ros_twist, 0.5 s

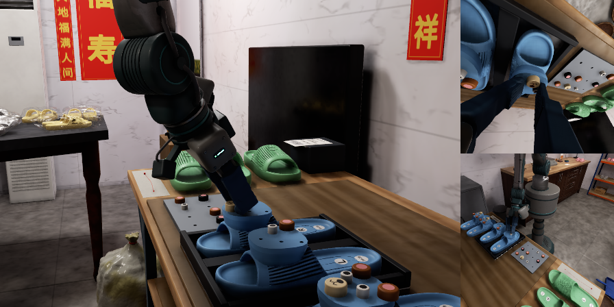R 419 389 106, 35 47 -81, -58 79 21, 25. Camera 489 -287 322, -11 97 -22, 99 11 0

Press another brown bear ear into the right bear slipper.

twist: {linear: {x: -0.047, y: 0.132, z: 0.035}, angular: {x: 0.00, y: 0.00, z: 0.23}}
gripper: {position: 0.025}
